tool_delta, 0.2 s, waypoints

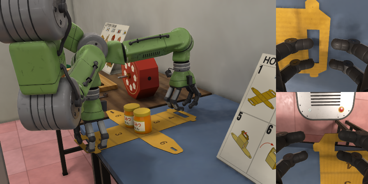R -173 418 847, -9 99 -5, -52 0 85, 47, tips 18 -32 130, 18 31 131, -18 31 130, -18 -32 131. L 136 420 1111, 0 100 0, 85 0 52, 24, tips 19 20 130, 18 -20 130, -18 -20 130, -18 20 130. Base. Camera 439, -2 29 96, 100 8 0

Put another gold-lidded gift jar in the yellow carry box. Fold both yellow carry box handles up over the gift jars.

R500500500500500500501t500500500i500500500m500500500r500499501 L500501501500500500501t500500500i500500500m500500500r500500500 B500500500
